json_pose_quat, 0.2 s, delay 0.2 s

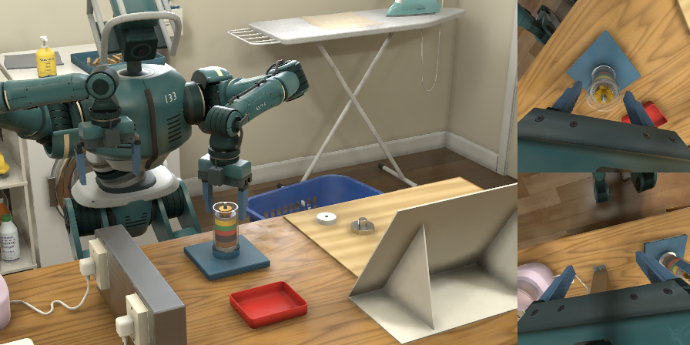R 375 -181 208, 0 0 -100, 0 100 0, 110. L 501 40 126, -1 0 -100, 83 56 0, 76. Base. Camera 2027 -637 902, -83 41 -38, 45 89 0
{"right": {"position": [0.375, -0.181, 0.208], "rotation": [0.000, 0.000, -1.000, 0.000], "gripper": 0.110}, "left": {"position": [0.501, 0.040, 0.126], "rotation": [0.003, -0.467, -0.884, 0.000], "gripper": 0.076}, "base": [0.000, 0.000, 0.000]}

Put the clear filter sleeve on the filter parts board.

{"left": {"rotation": [0.004, -0.467, -0.884, -0.001], "gripper": 0.053}}
